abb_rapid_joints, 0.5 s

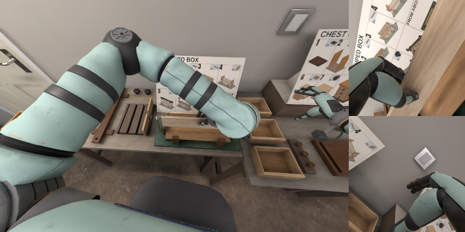R joints 1 68 9 127 50 -47 50, 492 -362 217, 57 8 -82, 81 11 58, 81, tips 13 -10 103, 18 89 104, 3 90 105. L joints 109 18 -90 107 119 -131 156, 391 -25 162, -3 38 -92, -100 -9 0, 4, tips 13 -30 104, 18 -46 106, 3 -46 105. Torso joints 253. Base. Head 12 48. Camera 128 13 550, 56 14 -81, 21 -98 -3
T_ROB_R: MoveAbsJ [0.9,68.4,9.5,127.0,49.9,-47.5,49.8], vmax, fine, tool0;
T_ROB_R: g_MoveTo 80.6;
T_ROB_R: Set_thumb [12.6,-10.4,103.3];
T_ROB_R: Set_index [17.8,89.1,104.2];
T_ROB_R: Set_middle [3.4,89.7,105.2];
T_ROB_L: MoveAbsJ [108.9,17.7,-90.0,107.1,118.6,-131.5,156.5], vmax, fine, tool0;
T_ROB_L: g_MoveTo 4.0;
T_ROB_L: Set_thumb [12.6,-29.7,104.3];
T_ROB_L: Set_index [18.0,-46.4,105.5];
T_ROB_L: Set_middle [2.6,-46.2,105.5];
Set_torso [253.3];
Set_base [0.0,0.0,0.0];
Set_head [12.1,48.0];

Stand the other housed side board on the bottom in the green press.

T_ROB_R: MoveAbsJ [0.9,68.4,9.4,127.0,49.9,-47.4,49.8], vmax, fine, tool0;
T_ROB_R: Set_thumb [12.6,-10.3,103.3];
T_ROB_R: Set_index [17.8,89.0,104.3];
T_ROB_R: Set_middle [3.4,89.6,105.3];
T_ROB_L: MoveAbsJ [110.8,14.5,-93.2,105.9,119.3,-127.5,159.6], vmax, fine, tool0;
T_ROB_L: g_MoveTo 0.0;
T_ROB_L: Set_thumb [13.7,-44.0,99.4];
T_ROB_L: Set_index [17.2,-37.7,102.2];
T_ROB_L: Set_middle [3.2,-40.9,102.9];
Set_base [0.1,-0.1,0.0];
